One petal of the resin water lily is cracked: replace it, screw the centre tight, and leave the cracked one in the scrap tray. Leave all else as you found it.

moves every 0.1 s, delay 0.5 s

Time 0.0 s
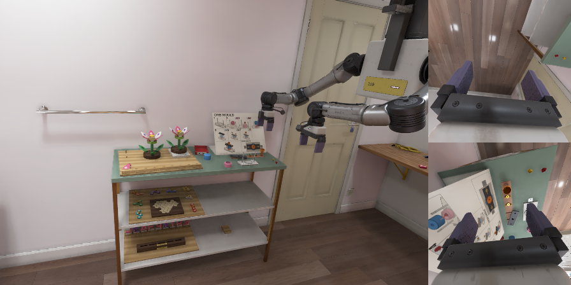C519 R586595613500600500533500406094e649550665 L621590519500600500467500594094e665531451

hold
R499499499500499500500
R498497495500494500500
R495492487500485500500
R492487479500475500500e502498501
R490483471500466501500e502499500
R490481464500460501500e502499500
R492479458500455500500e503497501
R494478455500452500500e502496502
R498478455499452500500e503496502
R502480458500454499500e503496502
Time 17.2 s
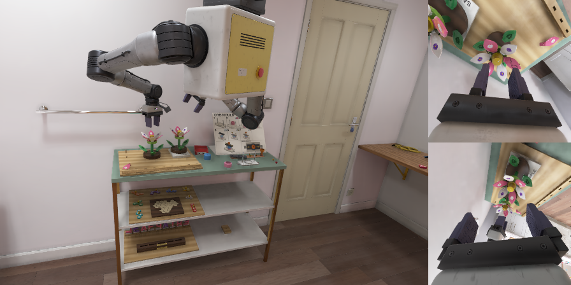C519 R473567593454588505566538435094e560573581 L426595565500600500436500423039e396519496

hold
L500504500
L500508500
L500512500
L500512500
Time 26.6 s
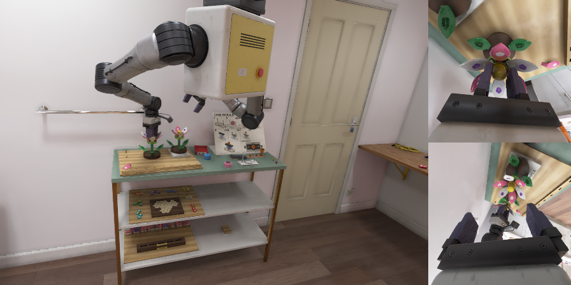C519 R472567593454588505566538435094e560573581 L425607567500600500452500412030e400526498

L500500500500500500470
hold
L501500500
hold
hold
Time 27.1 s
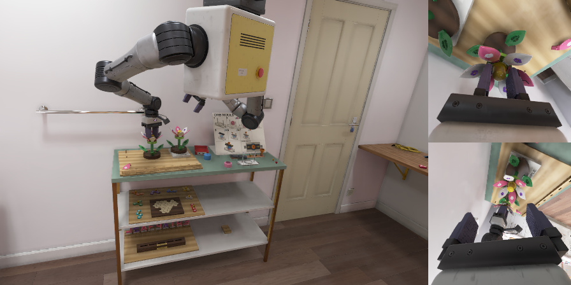C519 R473567593454588505566538435094e560573581 L425607567500600500436500423030e400525498

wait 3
L500500500500498500500
L500501500500491500500
L500502500500480500500
L500503500500464500500e501505498
L500504499500450500500
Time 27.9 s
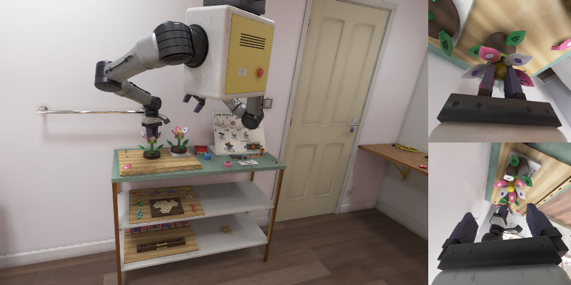C519 R473567593454588505566538435094e560573581 L425607567500600500436500423022e400525498

L500505499500443500500
L500506499500441500500
L500506499500441500500e502511495
L500506498500441500500e502510495
L500506498500441500500e503512495
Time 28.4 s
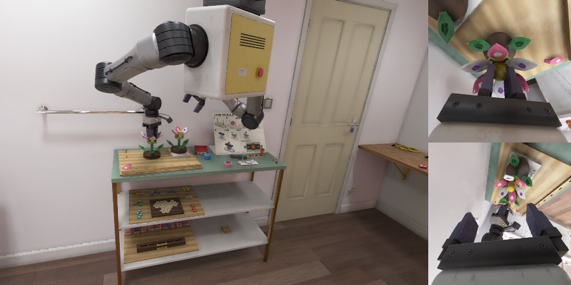C519 R472567593454588505566538435094e560573581 L425607567500600500478500403022e400527497

L500506498500441500500e503514494
L500506498500441500500e503514494
L501506498500441500500e504515494
L501506497500441500500e505515493
L501506497500441500500e505515493
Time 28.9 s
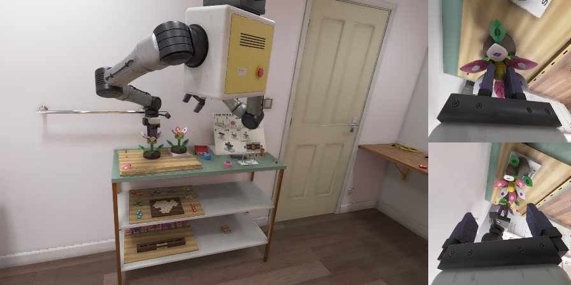C519 R472567593454588505566538435094e560573581 L425607567500600500573500431022e401532495

L501506497499441500500e506515494
L501506497499441499500e506516494
L502506497499442499500e507516494
L502506498499441500500e509516494
L502506498500441500500e509516493
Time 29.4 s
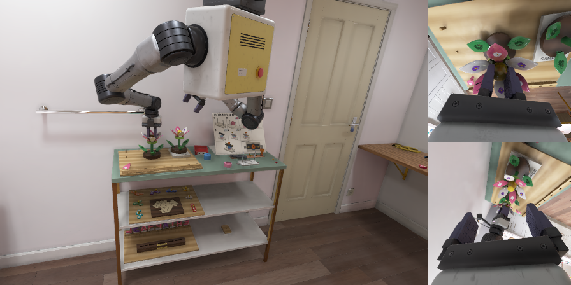C519 R472567593453588505566538435094e560573581 L425607568500600501596500528022e403538492

L502506498500441500500e509516493
L502506498500442499500e510517494
L502506498500441499500e511517493
L502505499500441499500e512517494
L502504499500443500500e512516495
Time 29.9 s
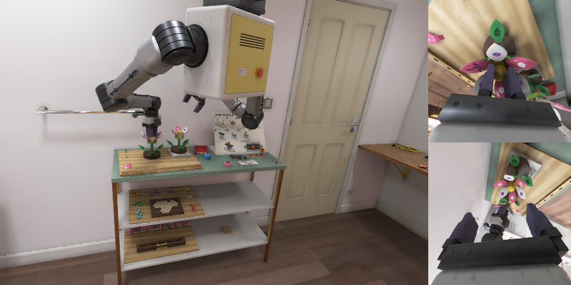C519 R472567593453588505566538435094e560573581 L424607567499600500524500597022e406545489

L502503499500451500500e511514495
L502503499500462500500
L502503500500478500500
L501503500500491500500
hold
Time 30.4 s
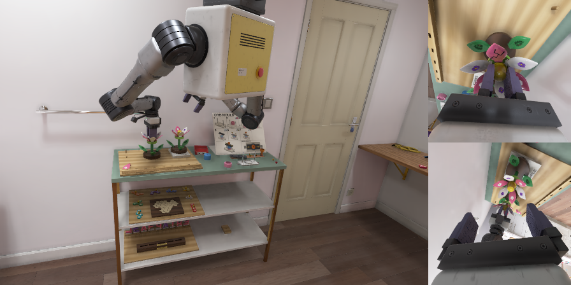C519 R472567593454588505566538435094e560573581 L425607567500600500429500570022e411552487

hold
L501501500500500500510
L501500500500502500508
L501500500500509500500
L501500500500520500500
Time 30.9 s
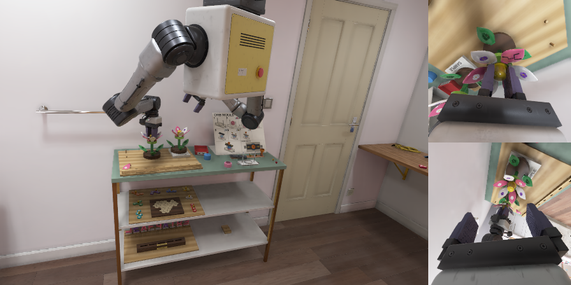C519 R472567593454588505566538435094e560573581 L425607567500600500408500540022e414555486

L500499500500536500500e490489503
L499499500500550499500
L499500500500557499500
L500500500500558500500e490485505
L501500500500558500500
L500500500500558500500
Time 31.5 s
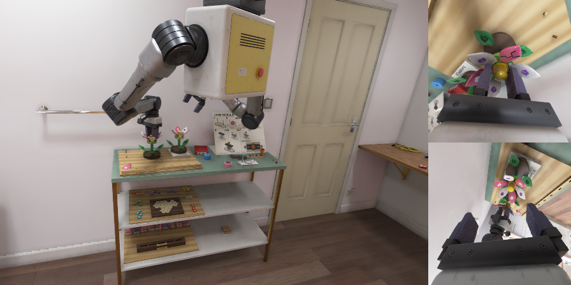C519 R473567593454588505566538435094e560573581 L425607567500600500424500564030e412553487

L500501500500558499500e491485506
L500500500500558499500
L499499500500557500500
L500500500500558500500
L500500500500558500500e495486506
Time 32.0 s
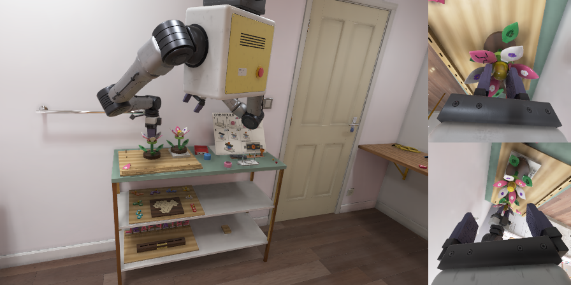C519 R472567593454588505566538435094e560573581 L425607567500600500516500599030e406546489

L500500500500558500500
L500500500500558500500
L500500500500558500500
L500500500500558500500e497487507
L500500500500558500500
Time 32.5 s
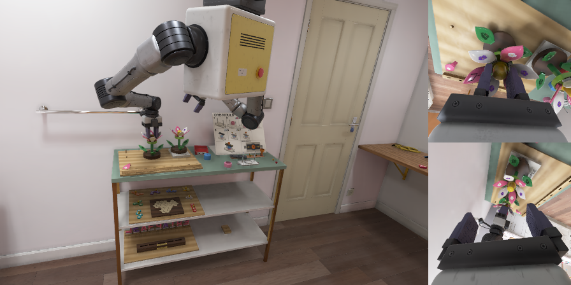C519 R473567593454588505566538435094e560573581 L425607567500600500593500536030e403539491

L500500500500558500500
L500500500500558500500
L500500500500558500500e499489507
L500499501500558500500
L500499500500558500500
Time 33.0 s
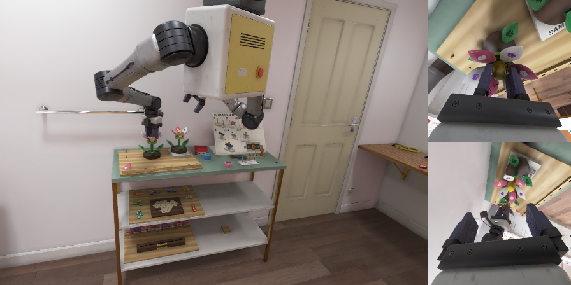C519 R472567593454588505566538435094e560573581 L425607567500600500579500438030e401532494

L500500500500557500500
L500501500500549500500
L500500500500538500500e500493505
L500499500500521500500
L500500500500508500500
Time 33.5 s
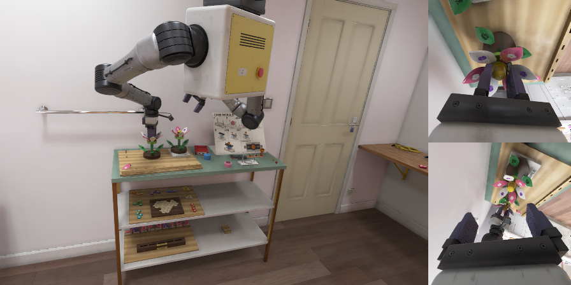C519 R473567593454588505566538435094e560573581 L425606567500600500487500401030e400527496

hold
L500500500
hold
hold
L500500500500500500470
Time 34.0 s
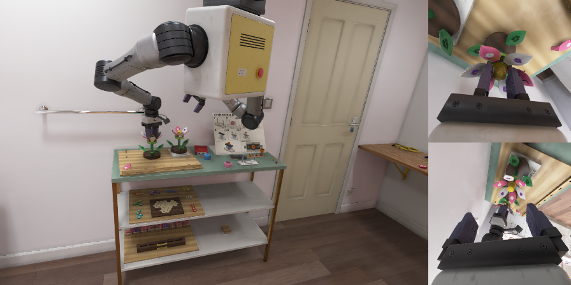C519 R472567593454588505566538435094e560573581 L425606567500600500436500423030e399525498

hold
hold
hold
hold
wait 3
L500501500499495500500
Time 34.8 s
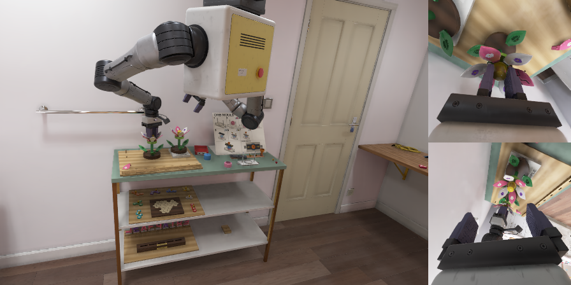C519 R473567593454588505566538435094e560573581 L425606567500600500436500423023e399525498

L500501500499486500500
L500502500500472500500
L500503499500456500500
L500504499500446500500e501508496
L500505499500442500500
L500506499500441500500
L500506499500441500500
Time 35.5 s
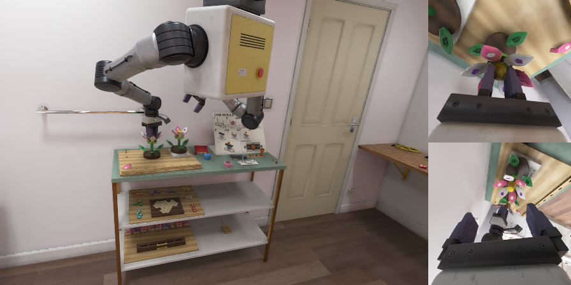C519 R472567593454588505566538435094e560573581 L425606567500600500447500415022e399526497

L500506498500441500500e503513495
L500506498500441500500e503512495
L500506498500441500500e503513495
L500506498500442500500e504514494
L501506498500441500500e504514493
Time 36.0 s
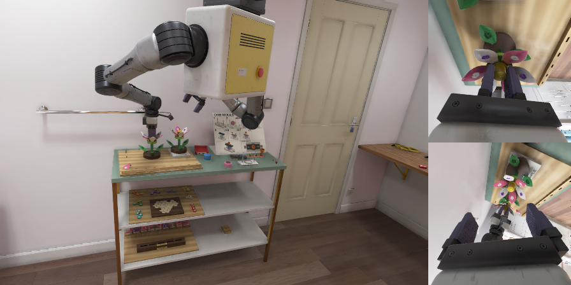C519 R472567593454588505566538435094e560573581 L425606567500600500539500408022e400531495

L501506498500441500500e505515494
L501506497499441500500e505515494
L501506497499442499500e506515493
L501506497500442499500e507516493
L502506498500441500500e508516493
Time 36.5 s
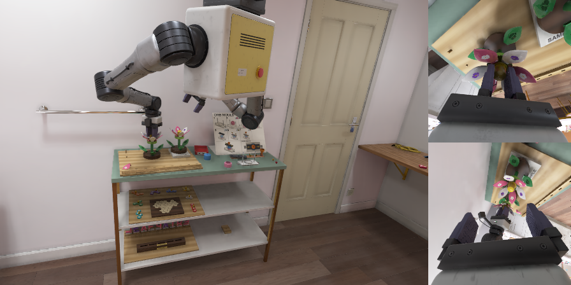C519 R472567593454588505566538435094e560573581 L425606567500600500599500487022e402536493

L502506498500441500500e508517494
L502506498500441499500e508517493
L502506498500441499500e509517493
L502506498500441499500e511517493
L502506499500441500500e512517494
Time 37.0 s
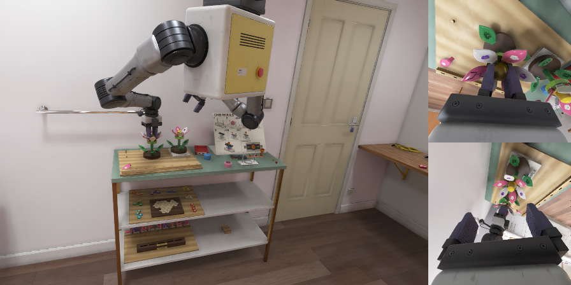C519 R472567593453588505566538435094e560573581 L424606567500600500562500579022e405542490

L502505499500442500500e512517494
L502504499500446500500e512515494
L502503499500455500500e511513495
L501503500500470500500
L501503500500486499500
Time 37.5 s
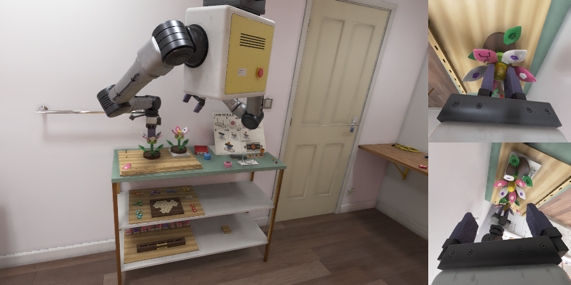C519 R472567593453588505566538435094e560573581 L424606567500600500463500593022e409550488

hold
L501503500500499500500
hold
hold
L501501500500500500510
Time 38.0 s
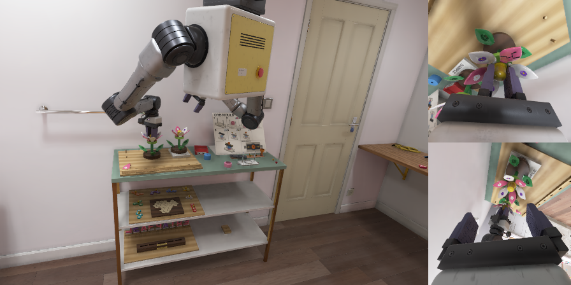C519 R472567593454588505566538435094e560573581 L425606567500600499409500542022e413555486

L501500500500502500508
L501500500500510500500
L501500500500520500500
L501500500500536499500e491489503
L500500500500550499500
L499499500500556500500
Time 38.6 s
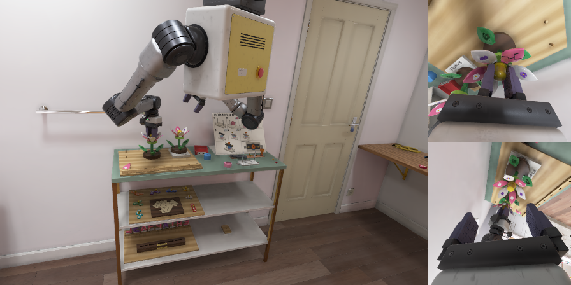C519 R472567593454588505566538435094e560573581 L425606567500600500409500541022e413555486

L500500500500557500500e489485505
L500500500500558500500
L499500500500558500500
L500500500500558499500e492485506
L500500500500558499500
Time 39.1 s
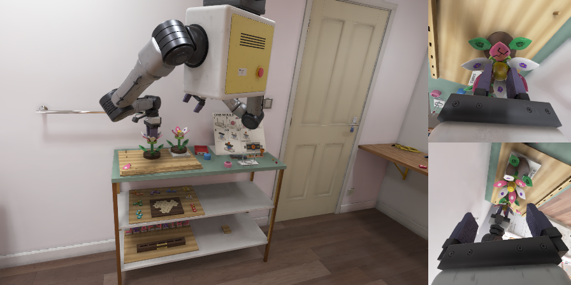C519 R472567593454588505566538435094e560573581 L425606567500600500455500589030e409550488

L499499500500558500500
L500500500500558500500
L500500500500558500500e495486507
L500500500500558500500
L500500500500558500500
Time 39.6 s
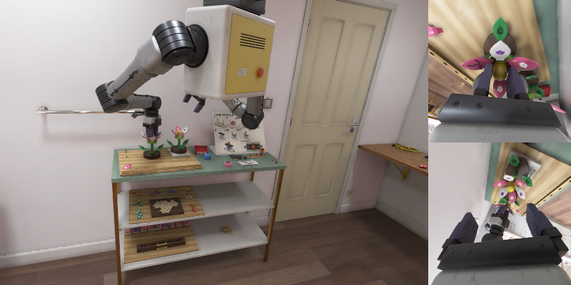C519 R472567593453588505566538435094e560573581 L425606567500600500554500584030e404542490

L501500500500558500500
L500500500500559500500e497487507
L500500500500558500500
L500500500500558500500
L501500500500558499500
